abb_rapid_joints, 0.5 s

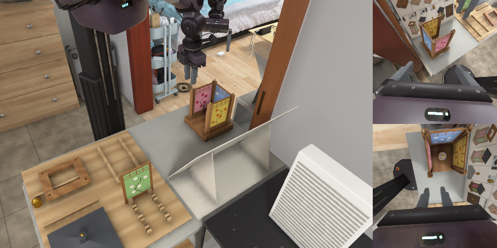R joints 117 16 -123 108 -59 17 115, 429 -47 248, 1 0 -100, 90 -44 1, 28. L joints 103 89 -115 130 -44 9 67, 410 201 267, 29 -58 -76, -90 -44 0, 110. Torso joints 879. Base. Camera 826 -838 814, -34 66 -67, 87 49 4
T_ROB_R: MoveAbsJ [117.1,16.4,-122.5,108.4,-59.0,16.8,115.1], vmax, fine, tool0;
T_ROB_R: g_MoveTo 28.2;
T_ROB_L: MoveAbsJ [102.6,89.3,-114.6,130.1,-43.7,8.7,66.8], vmax, fine, tool0;
T_ROB_L: g_MoveTo 110.0;
Set_torso [878.9];
Set_base [0.0,0.0,0.0];

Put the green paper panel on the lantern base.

T_ROB_R: MoveAbsJ [122.4,41.7,-126.8,119.4,-66.4,13.4,98.8], vmax, fine, tool0;
T_ROB_L: MoveAbsJ [102.6,89.3,-114.6,130.0,-43.8,8.8,66.7], vmax, fine, tool0;
Set_base [0.0,0.1,0.0];
